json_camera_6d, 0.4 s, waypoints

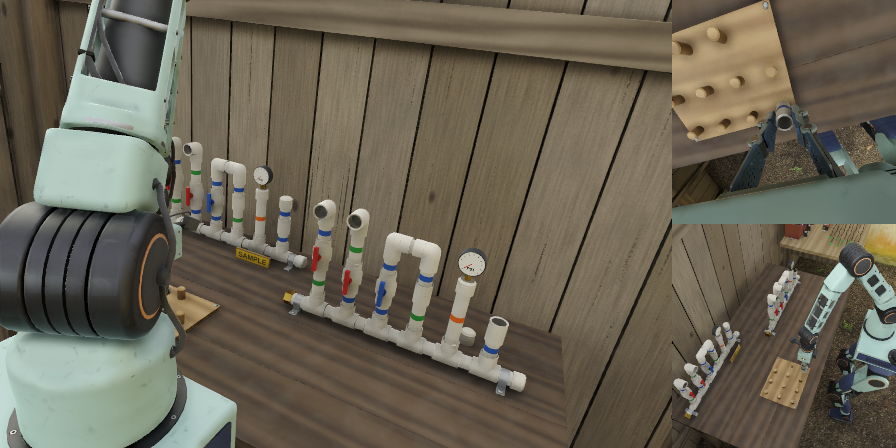R -340 168 800, -12 93 36, 90 25 -36, 26. Base. Camera 564, 12 -92 -37
{"arm": {"position": [-0.340, 0.168, 0.800], "rotation": [0.426, -0.277, 0.862, 0.897, 0.251, -0.363], "gripper": 0.026}, "base": [0.000, 0.000, 0.000]}

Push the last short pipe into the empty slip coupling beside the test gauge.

{"arm": {"position": [-0.336, 0.142, 0.790], "rotation": [0.426, -0.277, 0.861, 0.897, 0.251, -0.363], "gripper": 0.014}, "base": [0.000, 0.000, 0.000]}
